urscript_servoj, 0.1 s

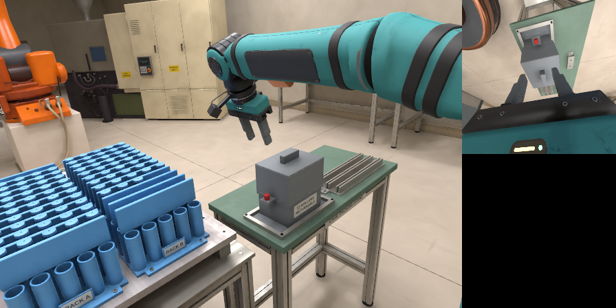R joints 31 -4 96 -20 85 83, 505 -357 258, -13 -32 -94, 92 -38 0, 51. Camera 211 358 536, 43 -82 -38, -90 -44 -8
servoj([0.5436, -0.0736, 1.6836, -0.3486, 1.4818, 1.4448])
rq_move(138)

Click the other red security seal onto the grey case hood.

servoj([0.5427, -0.0728, 1.6736, -0.3487, 1.4933, 1.4421])
